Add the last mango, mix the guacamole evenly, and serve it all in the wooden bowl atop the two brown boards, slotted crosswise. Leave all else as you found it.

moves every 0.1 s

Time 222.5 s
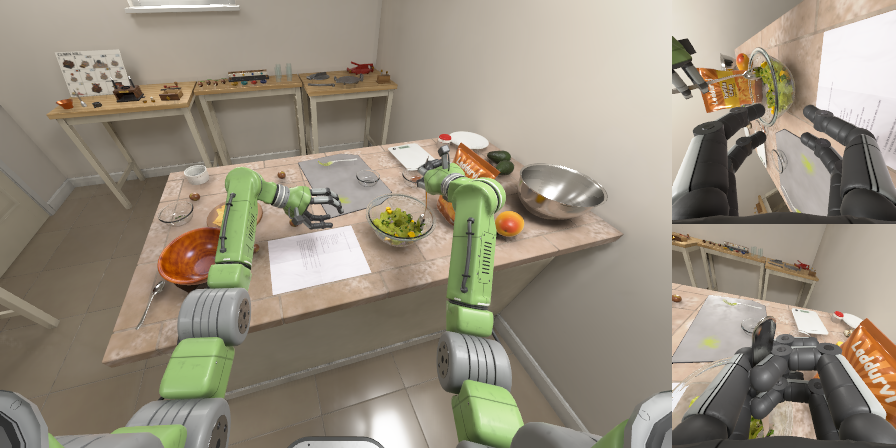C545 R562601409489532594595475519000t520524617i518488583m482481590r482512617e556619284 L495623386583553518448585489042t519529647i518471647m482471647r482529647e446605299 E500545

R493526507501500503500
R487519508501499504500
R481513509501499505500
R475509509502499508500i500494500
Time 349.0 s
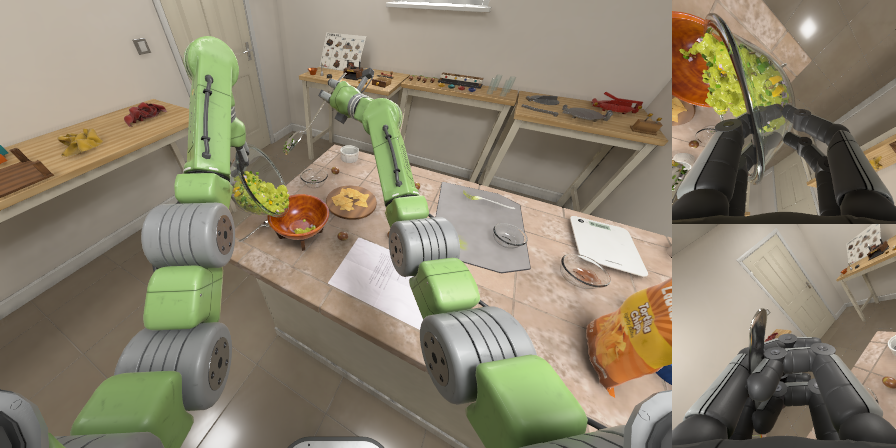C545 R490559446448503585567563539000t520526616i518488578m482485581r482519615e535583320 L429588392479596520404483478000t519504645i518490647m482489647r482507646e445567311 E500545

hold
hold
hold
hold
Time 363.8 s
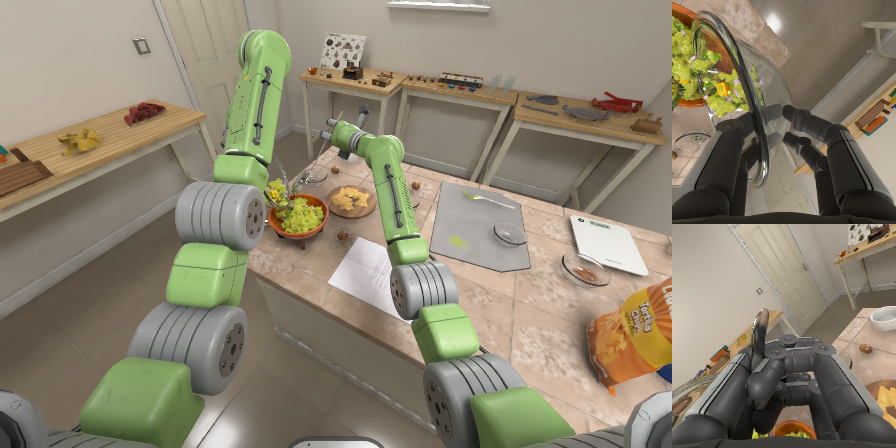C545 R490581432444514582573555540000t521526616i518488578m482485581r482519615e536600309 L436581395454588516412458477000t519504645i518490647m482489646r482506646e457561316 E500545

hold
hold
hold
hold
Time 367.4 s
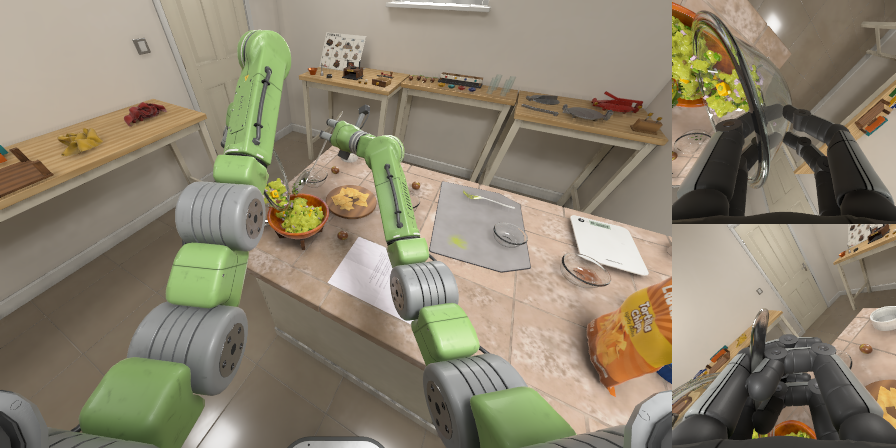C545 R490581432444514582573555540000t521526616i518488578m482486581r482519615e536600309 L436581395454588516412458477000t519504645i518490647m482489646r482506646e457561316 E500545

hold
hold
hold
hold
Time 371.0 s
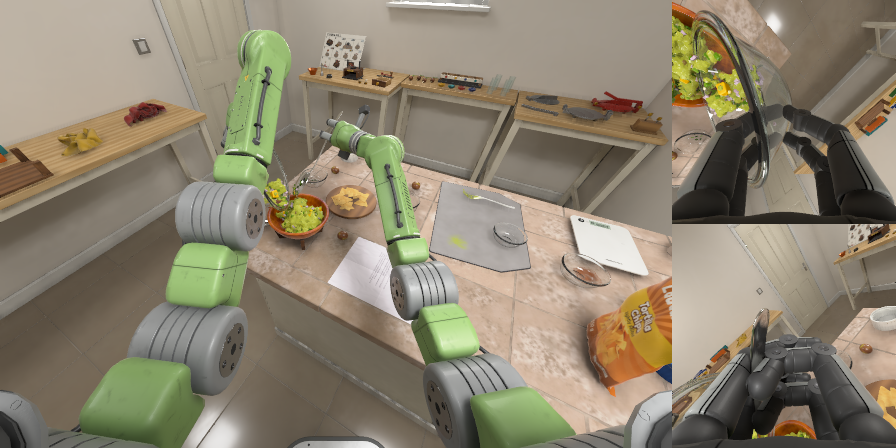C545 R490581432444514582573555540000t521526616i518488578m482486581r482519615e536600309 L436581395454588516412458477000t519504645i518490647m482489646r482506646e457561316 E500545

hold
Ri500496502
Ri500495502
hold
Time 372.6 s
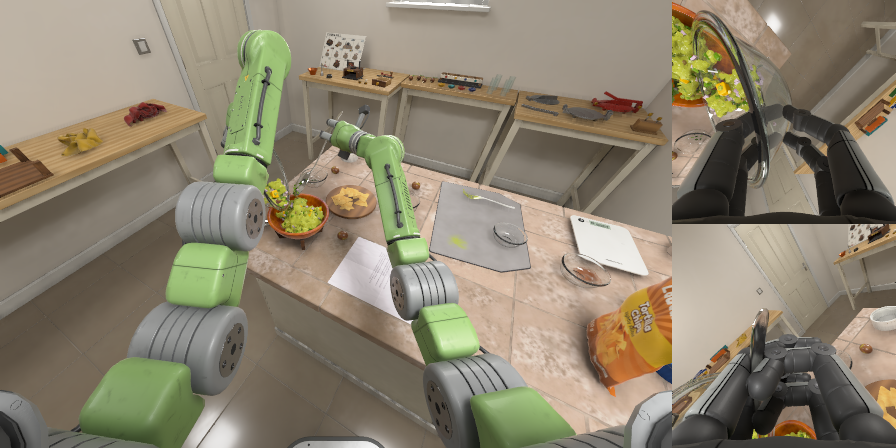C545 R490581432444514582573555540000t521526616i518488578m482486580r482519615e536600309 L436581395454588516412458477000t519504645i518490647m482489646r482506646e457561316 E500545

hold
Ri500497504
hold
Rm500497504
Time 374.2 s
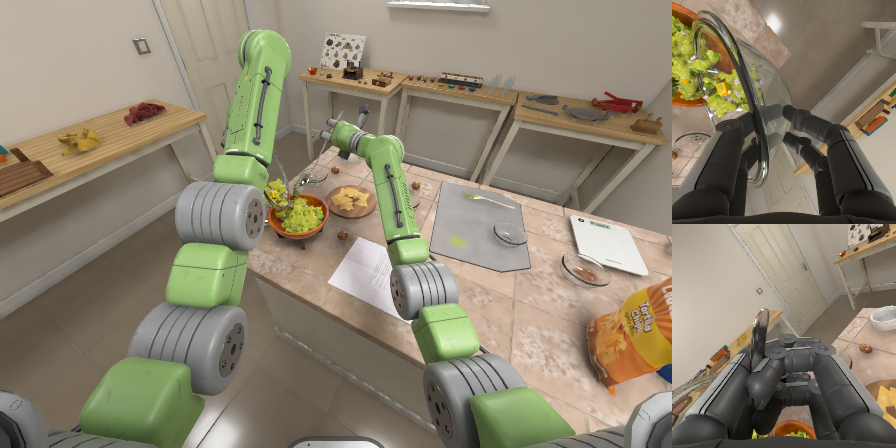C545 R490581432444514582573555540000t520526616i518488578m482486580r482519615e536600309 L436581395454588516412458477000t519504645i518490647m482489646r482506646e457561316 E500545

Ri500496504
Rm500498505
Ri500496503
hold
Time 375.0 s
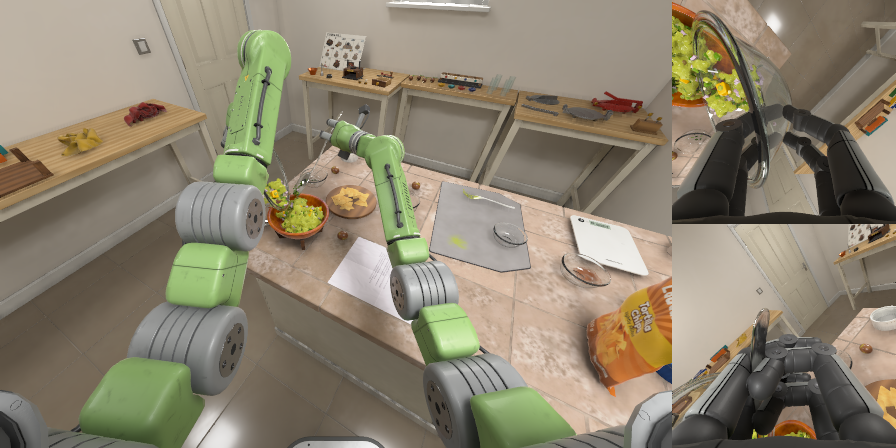C545 R490581432444514582573555540000t521526616i518488578m482486580r482519615e536600309 L436581395454588516412458477000t519504645i518490647m482489646r482506646e457561316 E500545

hold
hold
hold
hold
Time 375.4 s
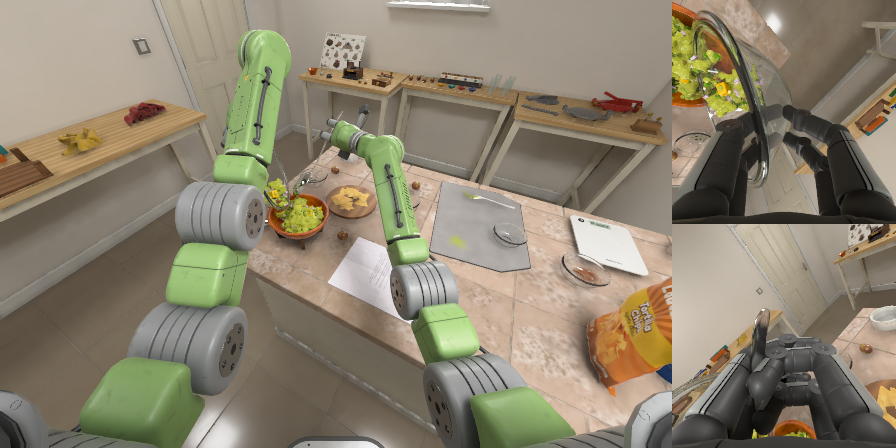C545 R490581432444514582573555540000t520526616i518488578m482486580r482519615e536600309 L436581395454588516412458477000t519504645i518490647m482489646r482506646e457561316 E500545

hold
hold
hold
hold
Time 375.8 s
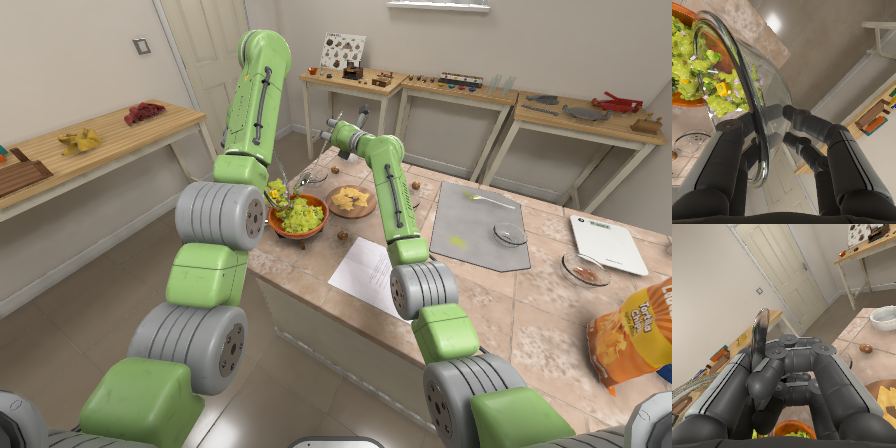C545 R490581432444514582573555540000t521526616i518488578m482486580r482519615e536600309 L436581395454588516412458477000t519504645i518490647m482489646r482506646e457561316 E500545

Lm500540473r500459465
hold
hold
hold
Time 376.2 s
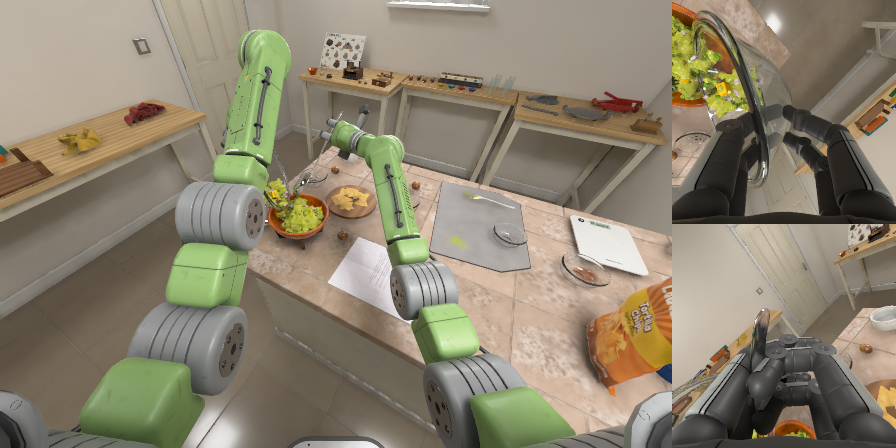C545 R490581432444514582573555540000t521526616i518488578m482486580r482519615e536600309 L436581395454588516412458477000t519504645i518490647m482489646r482506646e457561316 E500545

hold
hold
hold
hold
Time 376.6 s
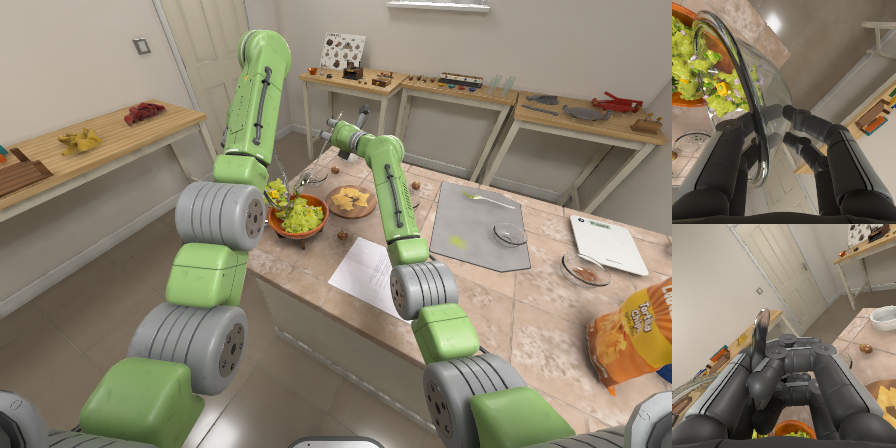C545 R490581432444514582573555540000t520526616i518488578m482486580r482519615e536600309 L436581395454588516412458477000t519504645i518490647m482489646r482506646e457561316 E500545

R497495502500501502500 L501497496501500502500
R494492508501502504500 L501497496501499505500
R491488513501503506500 L501497495
R490487518501504508500 L501497493501500501500
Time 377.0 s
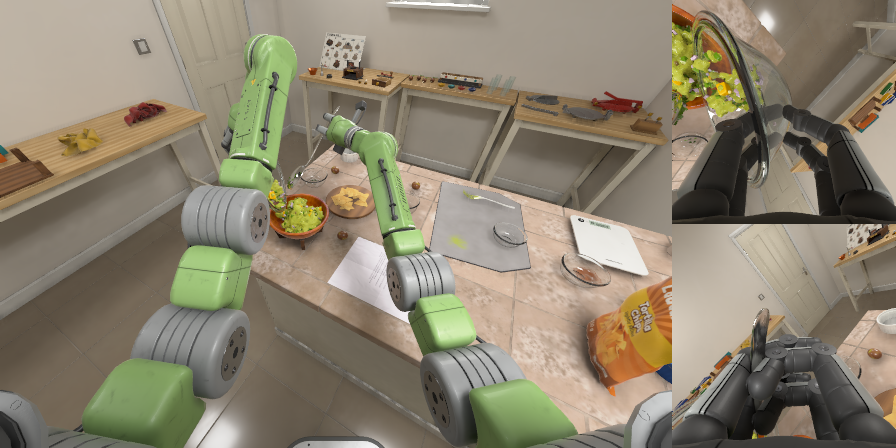C545 R487578438446510583570560539000t521526616i518488578m482486580r482519615e535597311 L436581394450585516415454476000t519504645i518490647m482489646r482506646e458563316 E500545

R489482521501504509500 L501497492
R488483519501504509500 L501497491
R484493506502504507500 L501496491t500473482m500542470r500463469
R479507492 L502496492
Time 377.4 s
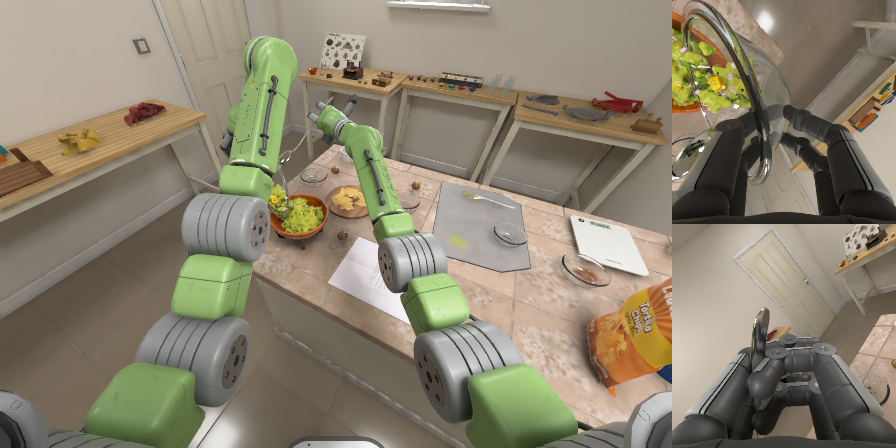C545 R480574444449503586565567536000t521526616i518488578m482486580r482519615e530589316 L436582392449585516415454476000t519504645i518490647m482488647r482503645e459565314 E500545

R475515482 L502496492
R474518477 L502496491
R472520476500500501500 L502496491m500543469r500464470
R474519478 L502496492
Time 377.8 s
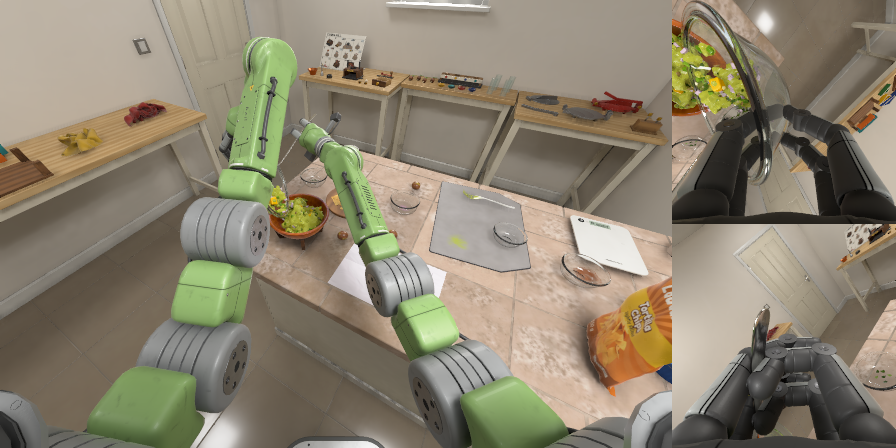C545 R469583436449503586565567536000t520526616i518488578m482486580r482519615e525596310 L436581390449585516415454476000t519504645i518490647m482488647r482503645e459566312 E500545

R487515484501501495500
R503512491501501489500
R513508494500500488500
R519506495499499489500
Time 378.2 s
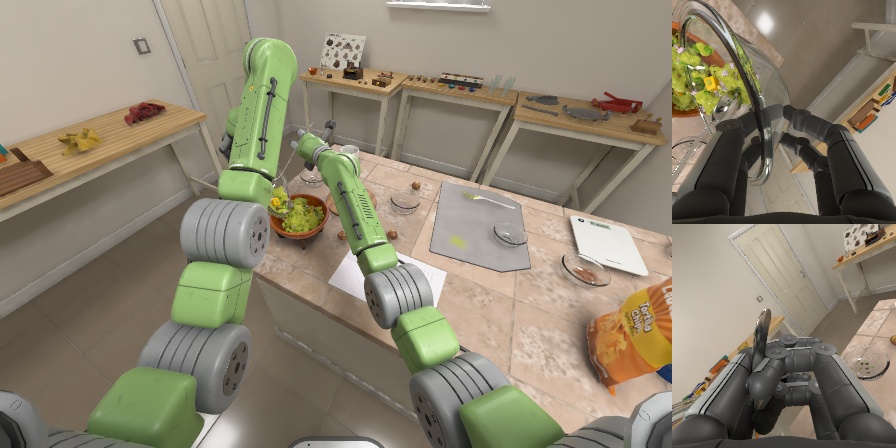C545 R470588432450510586574557536000t521526616i518489578m482486581r482519615e525600306 L436582389450585516415454476000t519504645i518490646m482488647r482503645e459566312 E500545

R524504495499499492500i500496503 Lr500464471
R528502494500499495500i500496502m500497504
R532501494500499498500i500495501
R535499495499499499500m500497505
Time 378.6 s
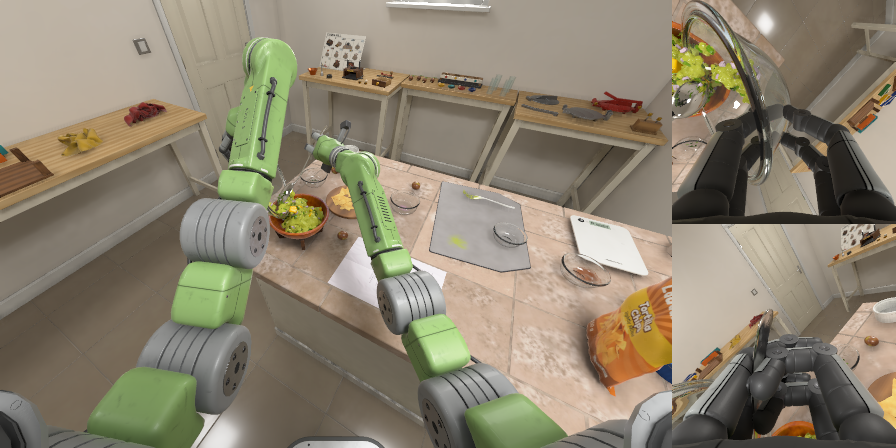C545 R482590431450514585576553536000t521527616i518489578m482485581r482519615e530603305 L436581389449585516415454476000t519504645i518490647m482488647r482503645e459566312 E500545

R535495496500499499500i500494500 L501496497
R531491497500499498500i500494499 Lm500543468r500465472
R516477498500499500500 L501497498
R499465500500500503500i500496503 L501497499
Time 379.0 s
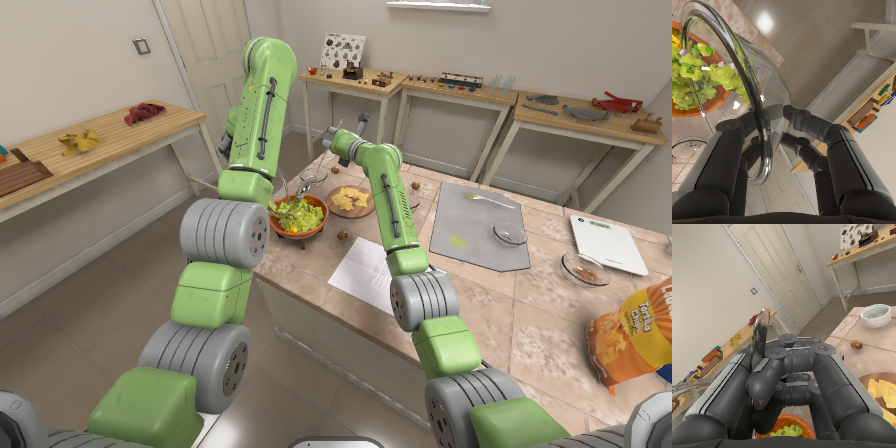C545 R491583430448515584576553537000t520526616i518488578m482486580r482519615e536602305 L436581389449585516415453476000t519504645i518490647m482488647r482503645e458566312 E500545

R485468504499499509500 L500497501
R475480506497498513500 L500497502
R473488505497498514500m500497504 L500497504
R475493501498498512500 L501497504
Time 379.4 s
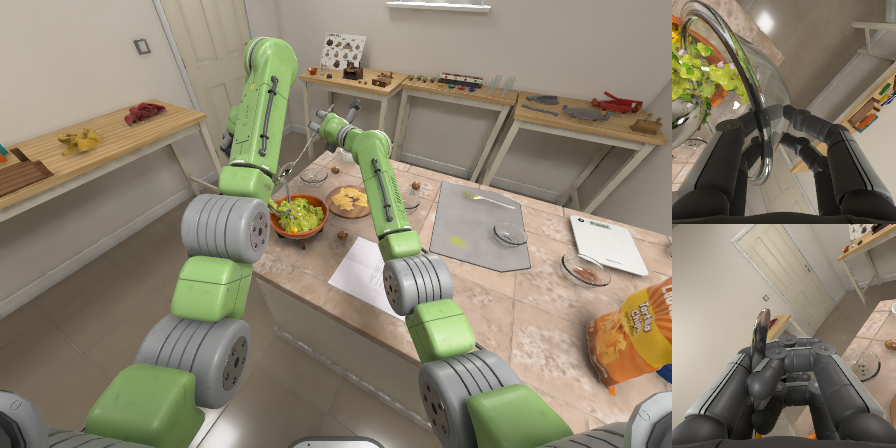C545 R481575433444509582564567537000t521526616i518488578m482486580r482519615e533595309 L436582392450585516415454476000t519504645i518490647m482488647r482503645e459565313 E500545

R476505494i500496502 L501496503r500465474
R475515487 L502496503
R474520485 L501496503
R474518485 L501496502
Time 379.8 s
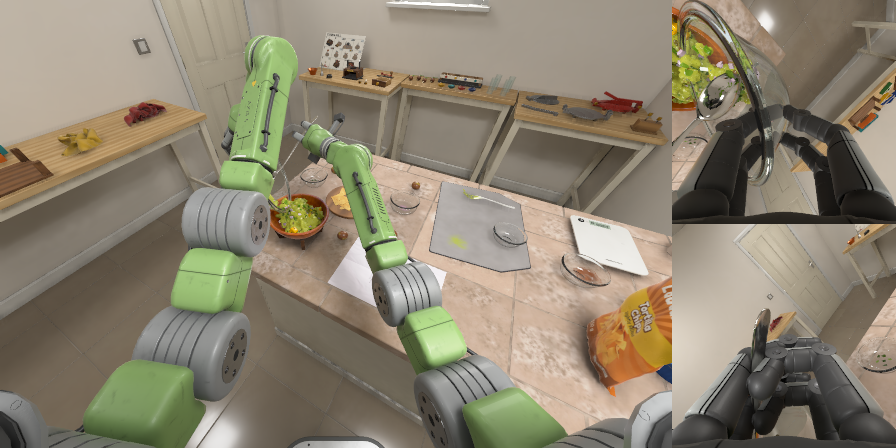C545 R469582429443507582562569537000t521526616i518488578m482486580r482519615e528598307 L436581394449585516415453476000t519504645i518490646m482488647r482503645e459563315 E500545

R480517488500501498500 L501496502
R489515493500501494500 L501497501m500544467
R501512498501500490500
R512508502501500488500
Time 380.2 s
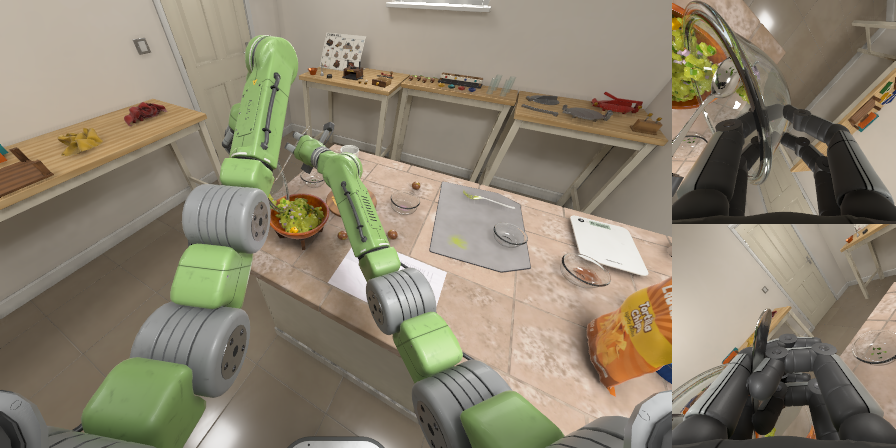C545 R466589427444513582569562537000t520526616i518489578m482485581r482519615e526601304 L436582395449585516415453476000t519504645i518490647m482488647r482503645e459563316 E500545

R521505504501501489500
R526503505502501491500m500497505 Lm500543468r500466475
R530502505 L502495498
R534500505501501498500i500495501
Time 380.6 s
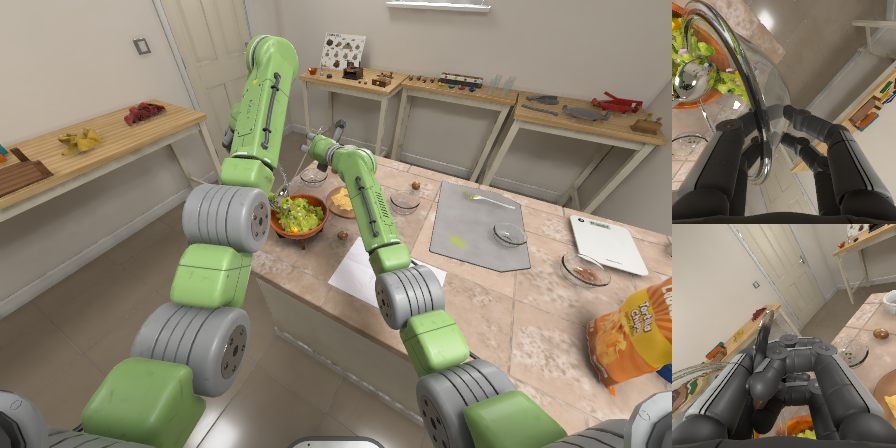C545 R478591430446518582575555537000t521527616i518489578m482485581r482518615e530600306 L436582396449585516415453477000t519504645i518490647m482488647r482503645e459563316 E500545

R537500504i500494500
R537495503502500498500i500494499 Lm500544467
R527482500502500498500i500493498m500498505
R513468499
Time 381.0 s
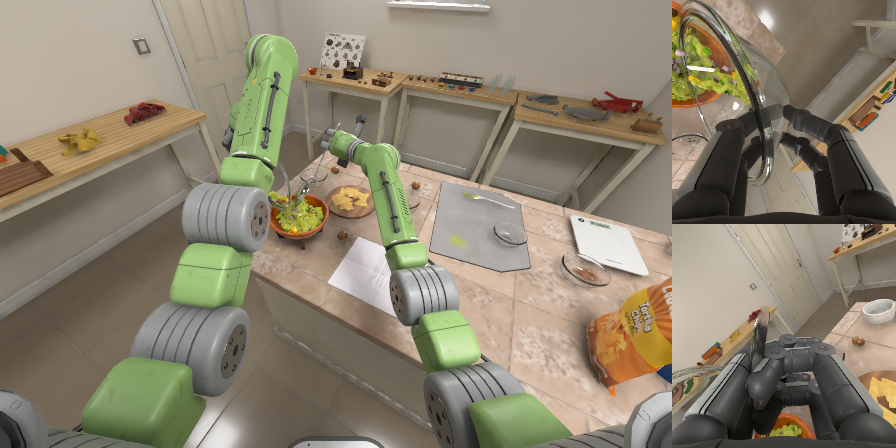C545 R490586432447518583576553538000t520526616i518488578m482486580r482519615e536600307 L436581396449585516415453476000t519504645i518490646m482488647r482503645e458562316 E500545

R501470503501501507500i500497504 L501497495
R493481509500501517500i500497504
R490489512500501522500m500497505 L500498495m500544466r500467476
R491490514500501524500 L501498495
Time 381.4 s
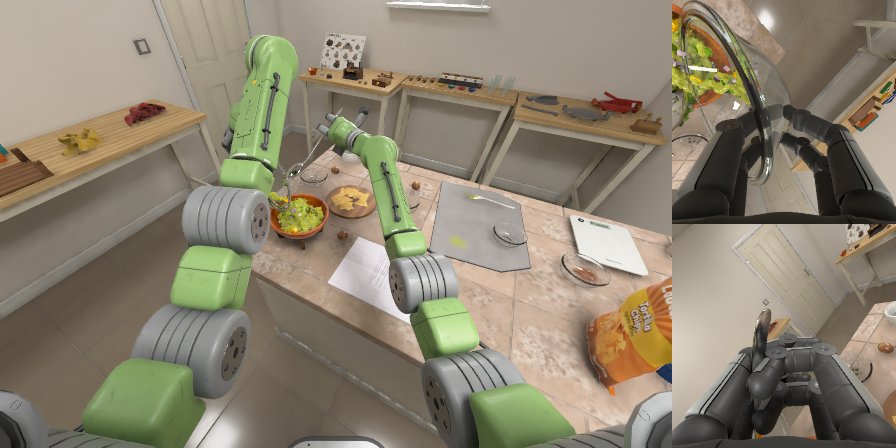C545 R488578437445505583561570537000t520526616i518488578m482486580r482519615e535596310 L436582395449585516415454476000t519504645i518490646m482488647r482503645e459563316 E500545

R492491515500501525500i500496503m500497504 L501497495
R492490513500501524500 L501496495
R485498499500501515500 L501496494
R474506483500501505500 L501496494
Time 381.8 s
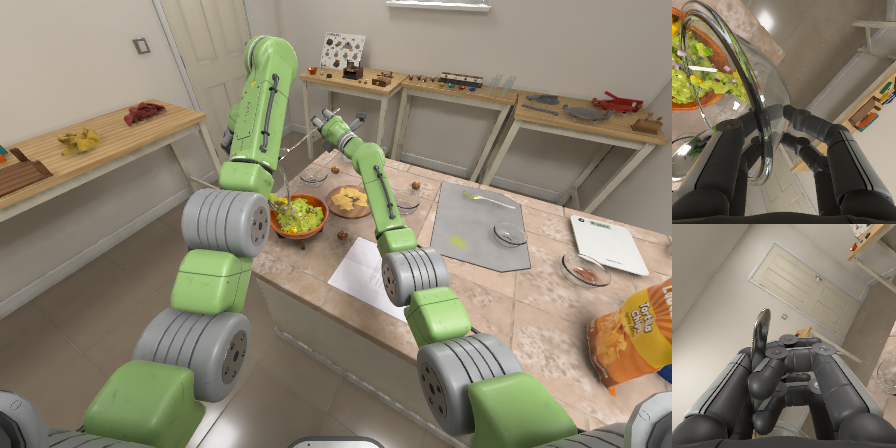C545 R482577440446491583540584536000t521526616i518488578m482486580r482519615e532596313 L436582393449585516415454476000t519504645i518490647m482488647r482503645e458564315 E500545

R468509476e485515486 L501496493
R468508476e485513487 L501496493
R471510479500501499500e486510489 L501497495
R476509483500501497500 L502497496t500472481m500544465r500467477
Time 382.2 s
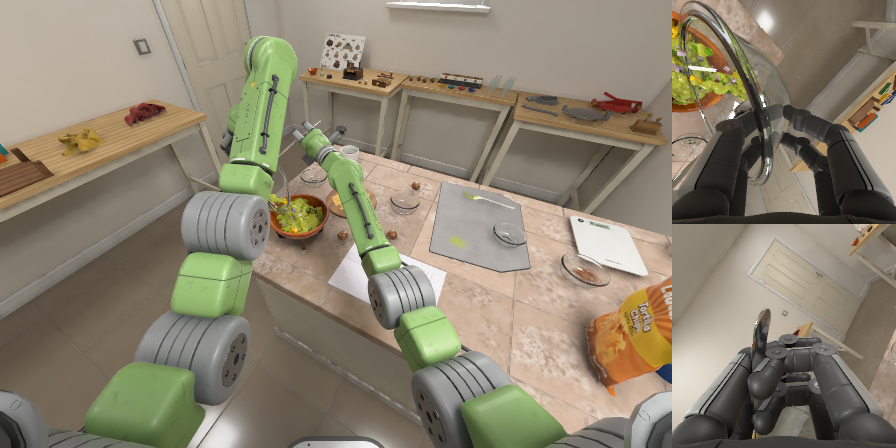C545 R469582432446492584542584535000t521526616i518488578m482486580r482519615e527602307 L436582393449585516415454476000t519504645i518490647m482488647r482503645e459564314 E500545

R486508490501500489500 L502498497
R496505497501500482500
R500505499501501480500
R499508498501501481500
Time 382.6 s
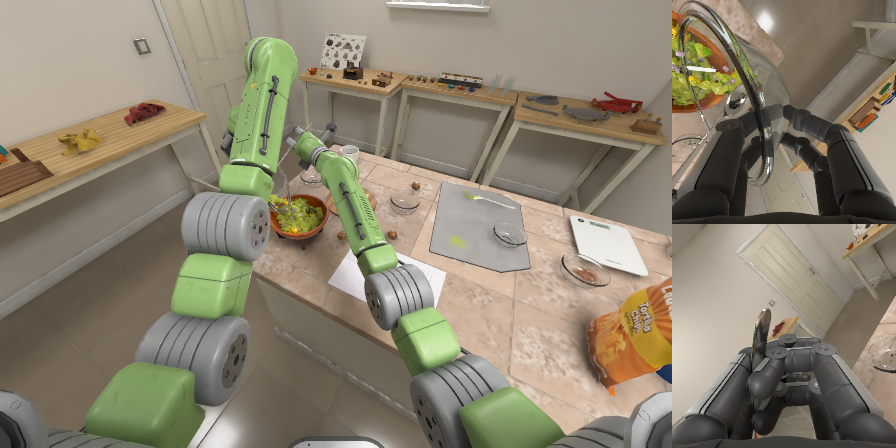C545 R465586430446504584561570537000t520526616i518488578m482486580r482519615e525600306 L436582392449585516415454476000t519504645i518490647m482488647r482503645e459565314 E500545

R500510498501500483500
R504508498501500485500 Lr500468478
R514507498500501489500
R524505499500501492500
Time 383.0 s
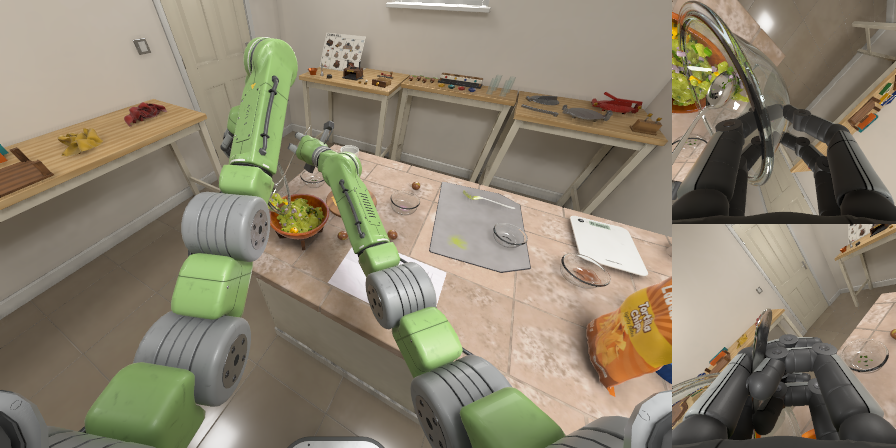C545 R469590431448514584574556537000t521526616i518489578m482485580r482519615e526598306 L436582392450585516415454476000t519504645i518490646m482488647r482503645e459565314 E500545

R531503499500500495500
R534501499i500496502m500498505
R536499499501500499500i500495501
R535496499i500494500
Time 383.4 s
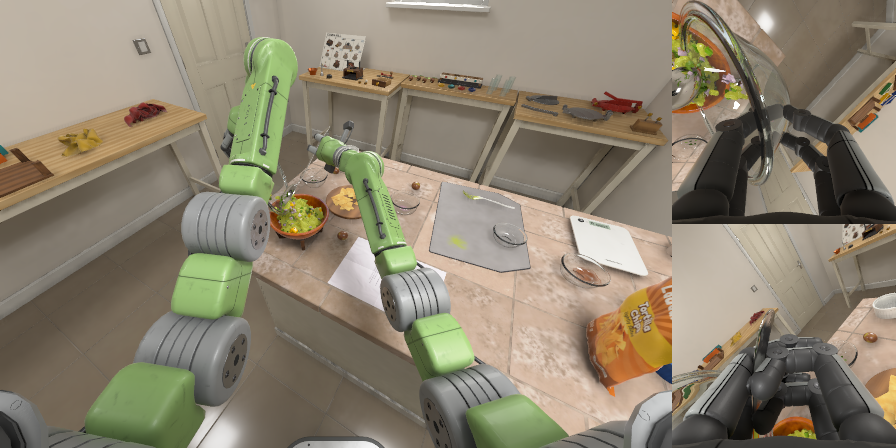C545 R483591431448516584576554537000t521527616i518489578m482485581r482518615e532601305 L436582392449585516415453476000t519504645i518490647m482488647r482503645e459565314 E500545

R529488498501500498500i500494499
R521481498i500493498
R512476498 Lm500544464r500469479
R504478498
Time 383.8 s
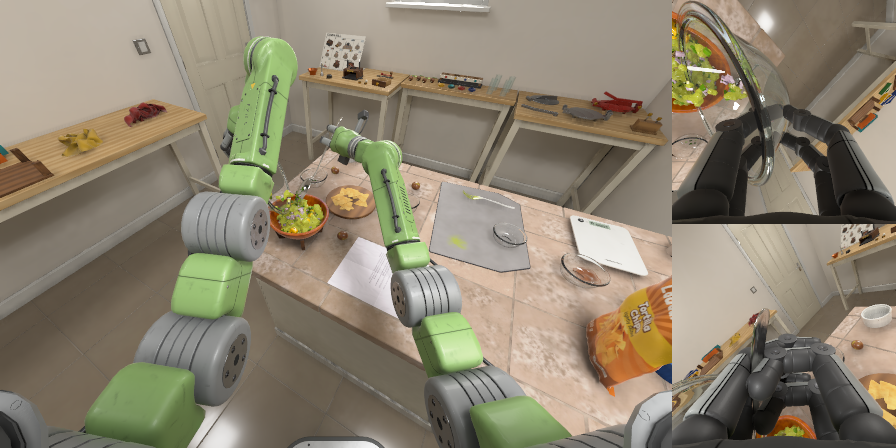C545 R491584431448517584576553537000t520526616i518488578m482486580r482519615e536599306 L436582392449585516415454476000t519504645i518490646m482488647r482503645e458564314 E500545

R501486499
hold
hold
hold
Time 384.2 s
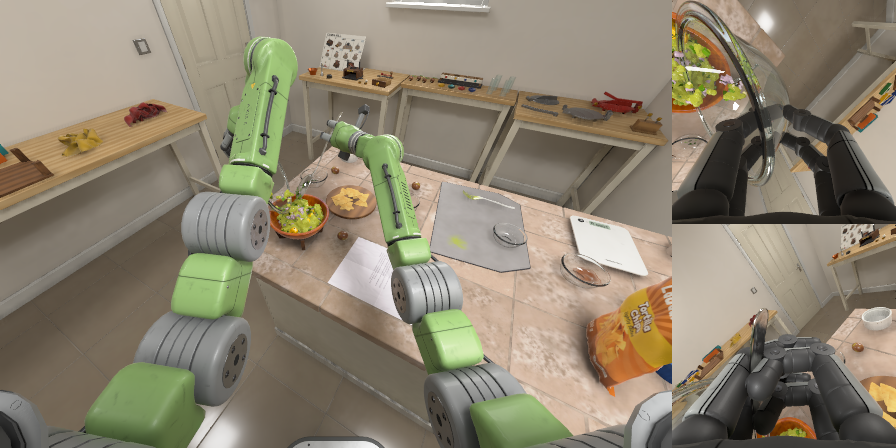C545 R491581431448517584576553537000t520526616i518488578m482486580r482519615e536597306 L436582392449585516415454476000t519504645i518490646m482489647r482503645e459565314 E500545

hold
hold
Ri500497505m500497504
hold
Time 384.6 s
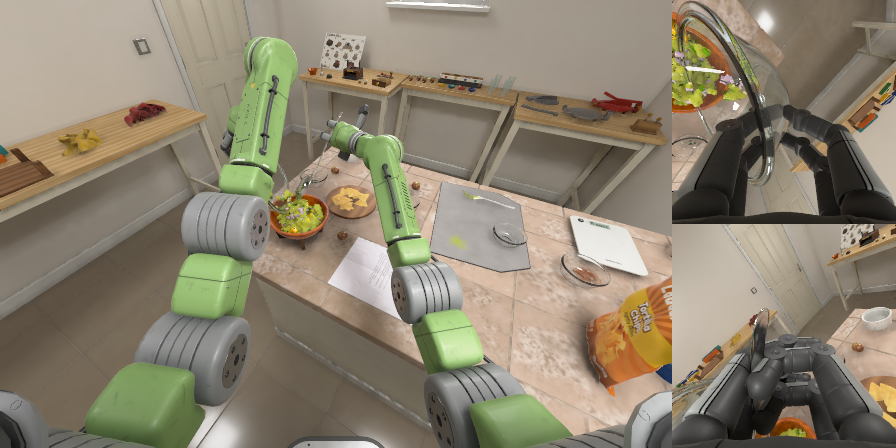C545 R491581431448517584576553537000t520526616i518488578m482486580r482519615e536597306 L436582392449585516415454476000t519504645i518490646m482489647r482503645e459565314 E500545

Ri500498505 Lr500469480
hold
Ri500497504
Ri500496503
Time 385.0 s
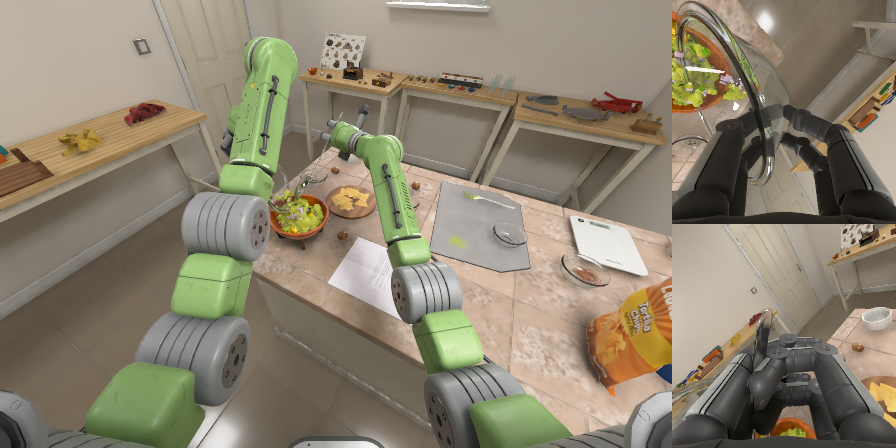C545 R491581431448517584576553537000t521526616i518489579m482486580r482519615e536597306 L436582392449585516415454476000t519504645i518490646m482489647r482503645e459565314 E500545

hold
hold
hold
Lm500545463r500470481
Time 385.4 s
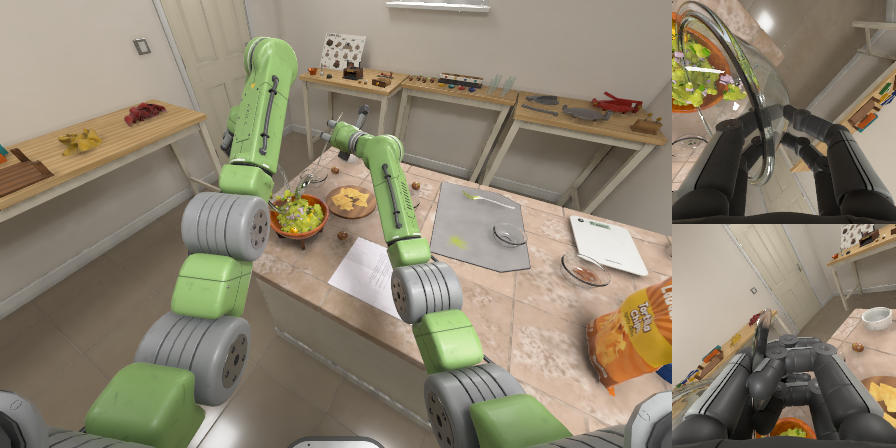C545 R491581431448517584576553537000t521526616i518489579m482486580r482519615e536597306 L436582392449585516415454476000t519504645i518490646m482489647r482504645e459565314 E500545

hold
hold
hold
hold
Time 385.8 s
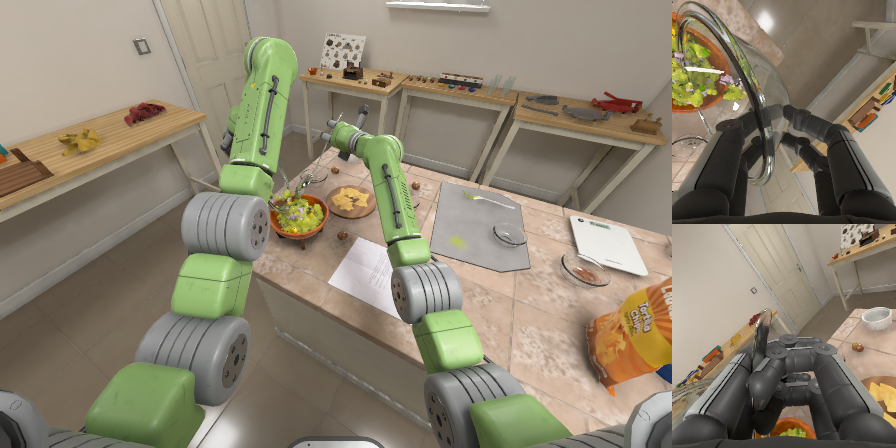C545 R491581431448517584576553537000t521527616i518489579m482486580r482519615e536597306 L436582392449585516415454476000t519504645i518490646m482489647r482504645e459565314 E500545

hold
hold
hold
hold
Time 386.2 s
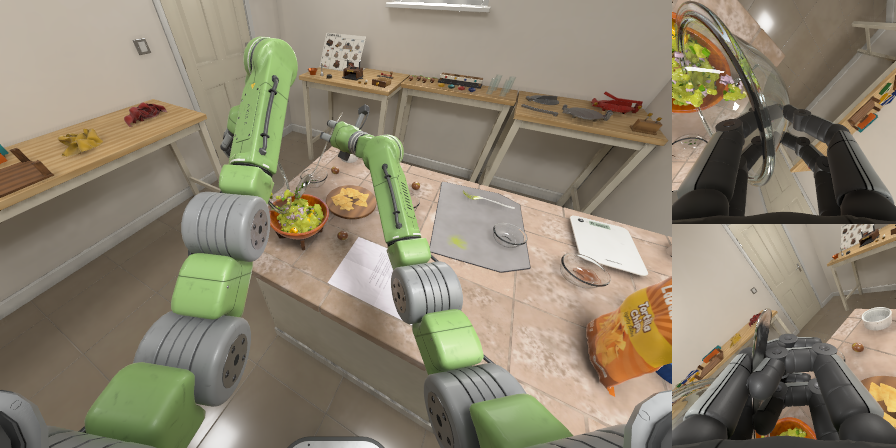C545 R491581431448517584576553537000t520526616i518489579m482486580r482519615e536597306 L436582392449585516415454476000t519504645i518490646m482489647r482504645e459565314 E500545

hold
hold
hold
hold
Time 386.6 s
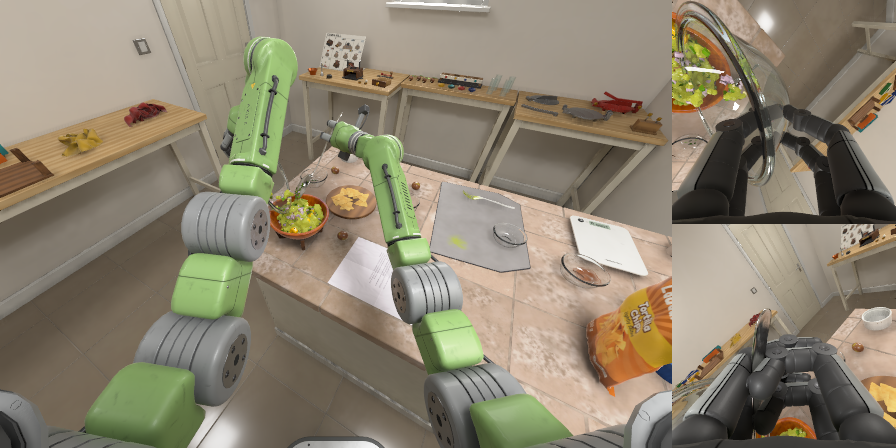C545 R491581431448517584576553537000t521526616i518489579m482486580r482519615e536597306 L436582392449585516415454476000t519504645i518490646m482489647r482504645e459565314 E500545

hold
Lt500472480m500545462r500471482
hold
hold
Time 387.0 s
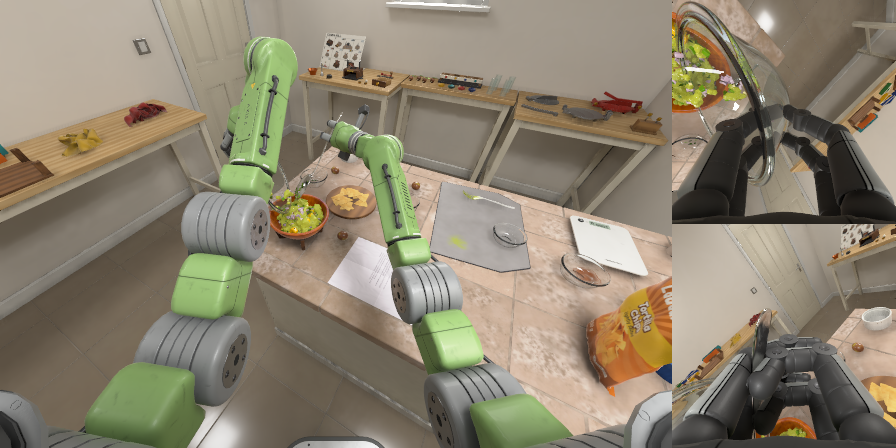C545 R491581431448517584576553537000t521527616i518488579m482486580r482519615e536597306 L436582392449585516415454476000t519504645i518490646m482489647r482504645e459565314 E500545

hold
hold
hold
hold
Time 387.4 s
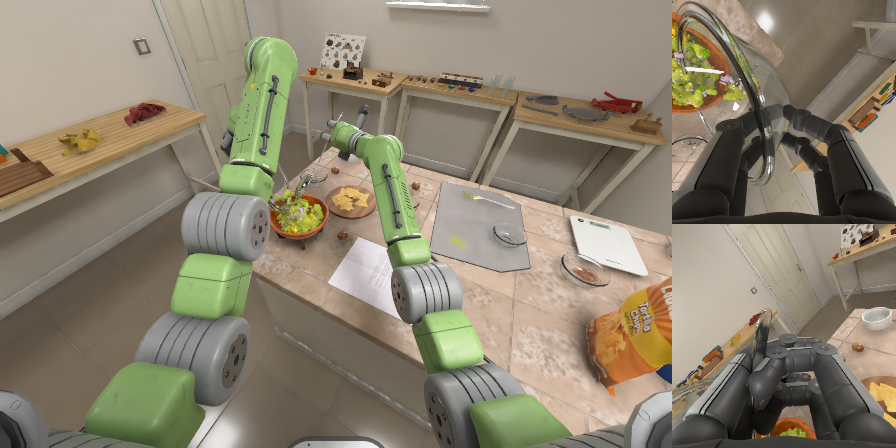C545 R491581431448517584576553537000t520526616i518489579m482486580r482519615e536597306 L436582392449585516415454476000t519504645i518490646m482489647r482504645e459565314 E500545

hold
hold
hold
hold
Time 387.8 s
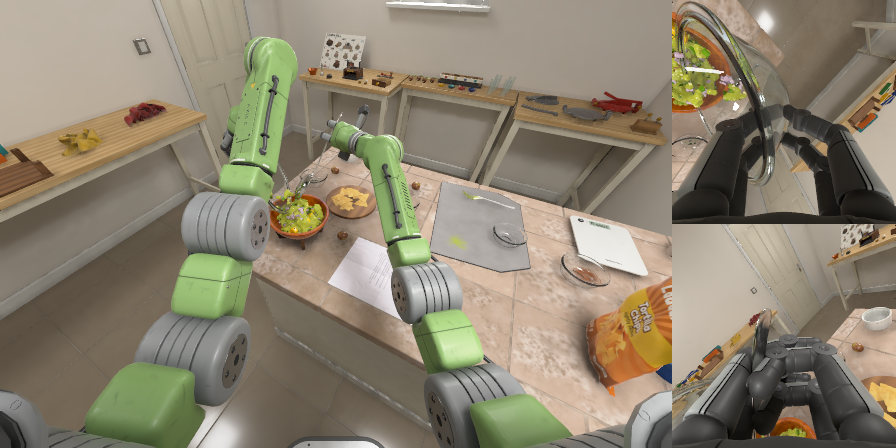C545 R491581431448517584576553537000t521526616i518489579m482486580r482519615e536597306 L436582392449585516415454476000t519504645i518490646m482489647r482504645e459565314 E500545

hold
hold
hold
Li500543467r500471483
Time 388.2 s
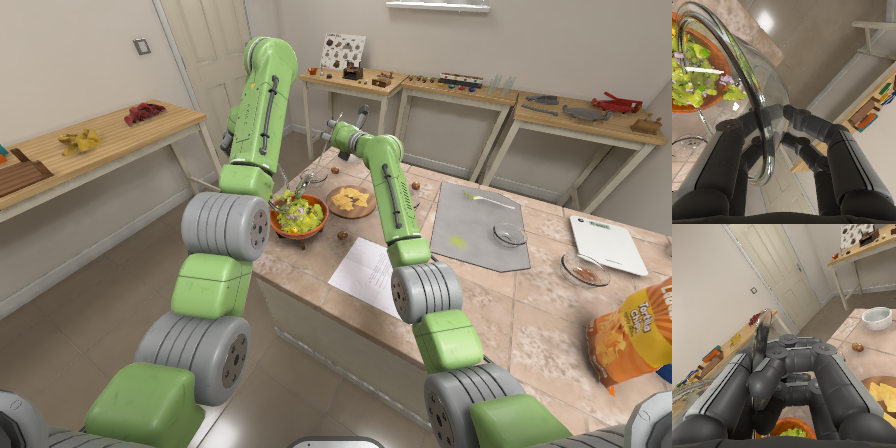C545 R491581431448517584576553537000t521527616i518488579m482486580r482519615e536597306 L436582392449585516415454476000t519504645i518490646m482489647r482504645e459565314 E500545

hold
hold
hold
hold
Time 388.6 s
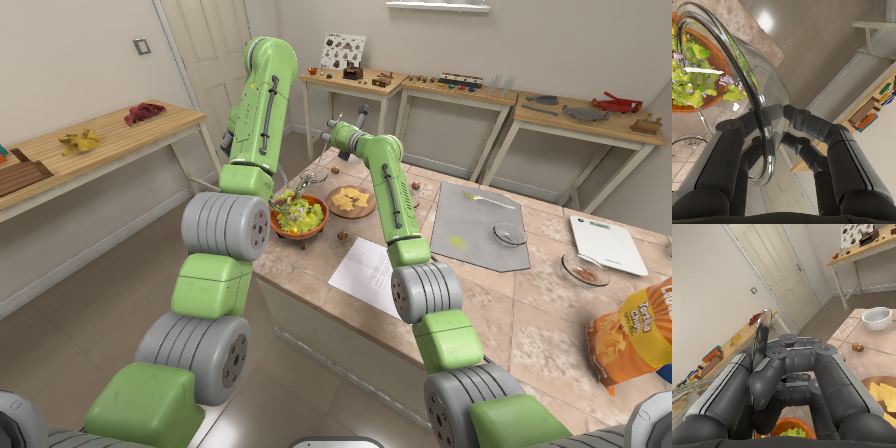C545 R491581431448517584576553537000t520526616i518489579m482486580r482519615e536597306 L436582392449585516415454476000t519504645i518490646m482489647r482504645e459565314 E500545

hold
hold
hold
hold
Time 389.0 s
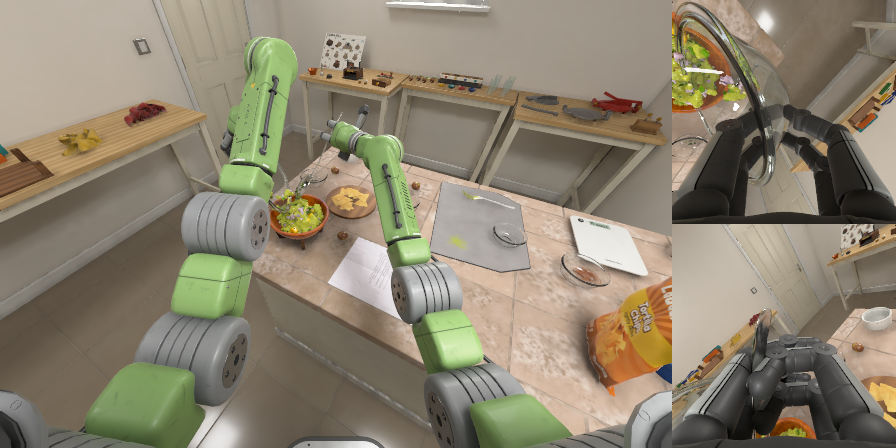C545 R491581431448517584576553537000t521526616i518489579m482486580r482519615e536597306 L436582392449585516415454476000t519504645i518490646m482489647r482504645e459565314 E500545

hold
hold
hold
hold
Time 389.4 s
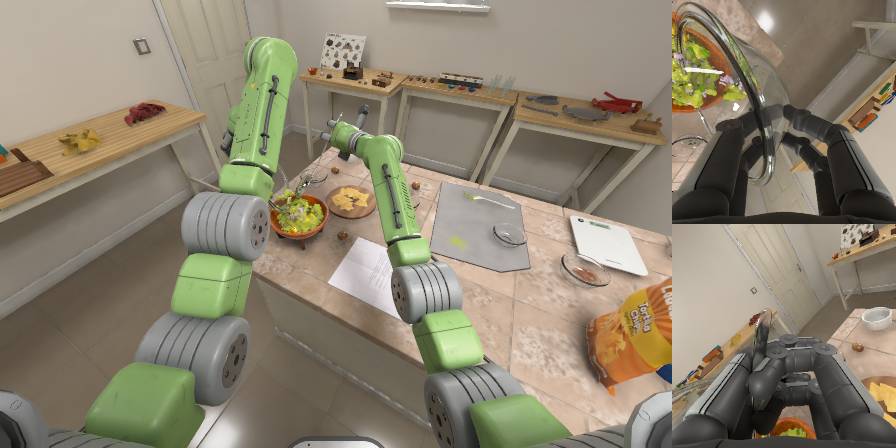C545 R491581431448517584576553537000t521527616i518488579m482486580r482519615e536597306 L436582392449585516415454476000t519504645i518490646m482489647r482504645e459565314 E500545

hold
hold
hold
hold
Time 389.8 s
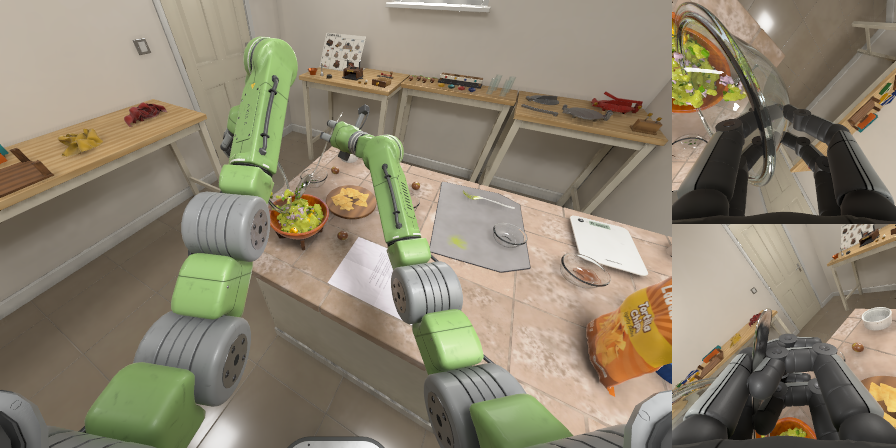C545 R491581431448517584576553537000t520526616i518489579m482486580r482519615e536597306 L436582392449585516415454476000t519504645i518490646m482489647r482504645e459565314 E500545

hold
Lt499471480i500543468m500545461r500471484
hold
hold
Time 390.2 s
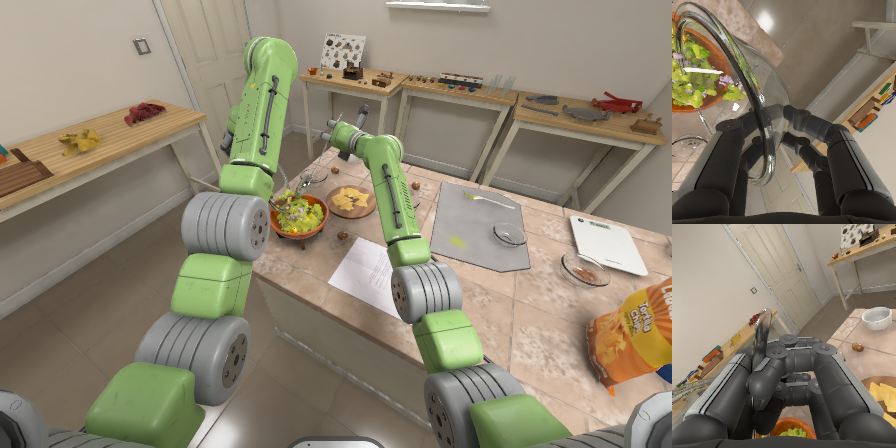C545 R491581431448517584576553537000t521526616i518489579m482486580r482519615e536597306 L436582392449585516415454476000t519504645i518490646m482489647r482504646e459565314 E500545

hold
hold
hold
hold
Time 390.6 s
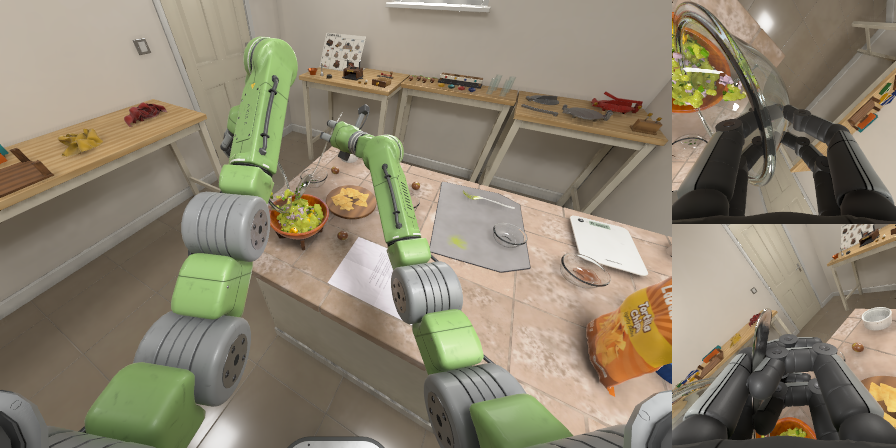C545 R491581431448517584576553537000t521527616i518489579m482486580r482519615e536597306 L436582392449585516415454476000t519504645i518490646m482489647r482504646e459565314 E500545

hold
hold
hold
hold
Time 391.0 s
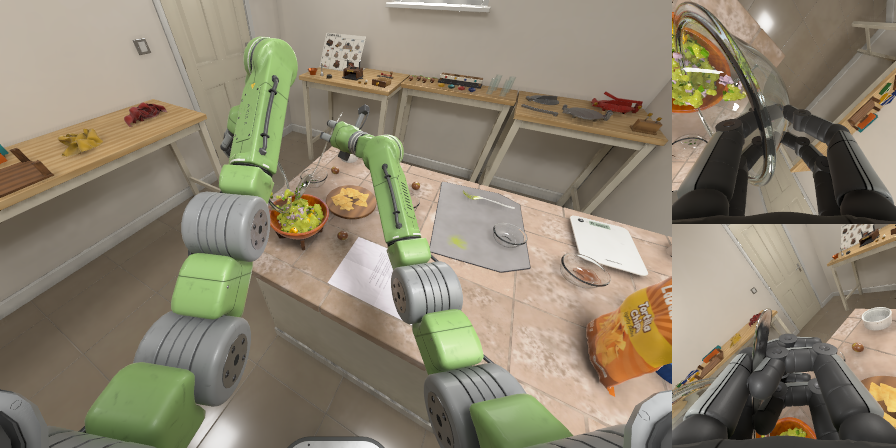C545 R491581431448517584576553537000t520526616i518489579m482486580r482519615e536597306 L436582392449585516415454476000t519504645i518490646m482489647r482504646e459565314 E500545

hold
hold
hold
hold
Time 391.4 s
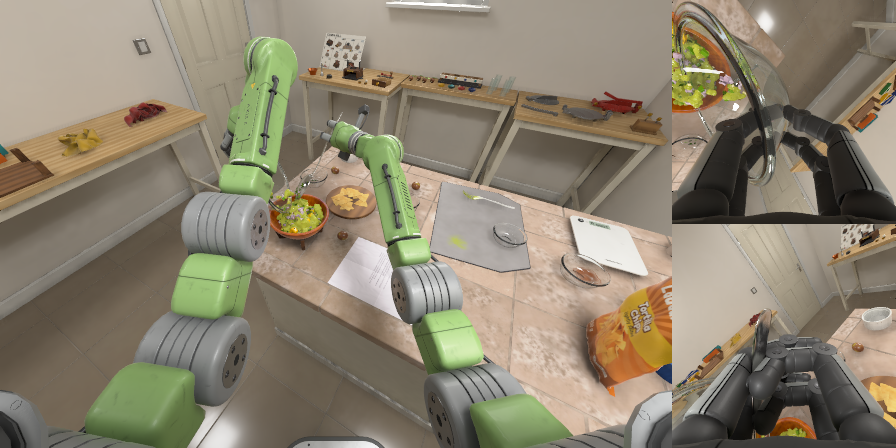C545 R491581431448517584576553537000t521526616i518489579m482486580r482519615e536597306 L436582392449585516415454476000t519504645i518490646m482489647r482504646e459565314 E500545

hold
hold
hold
hold
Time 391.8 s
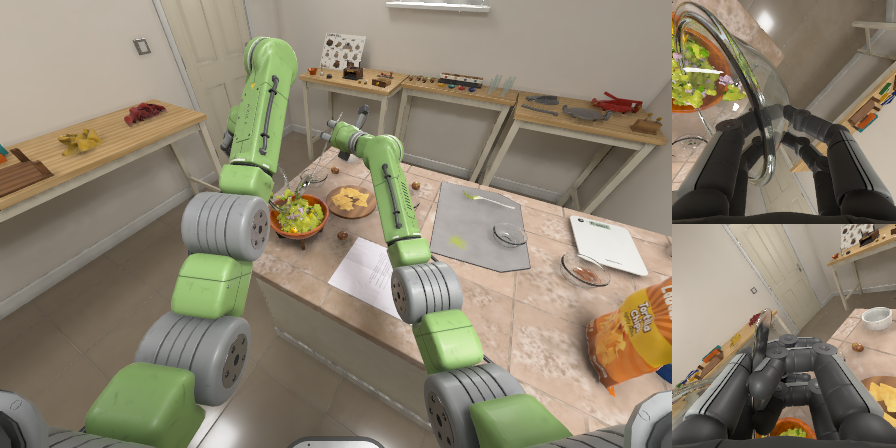C545 R491581431448517584576553537000t521526616i518489579m482486580r482519615e536597306 L436582392449585516415454476000t519504645i518490646m482489647r482504646e459565314 E500545

hold
hold
hold
hold
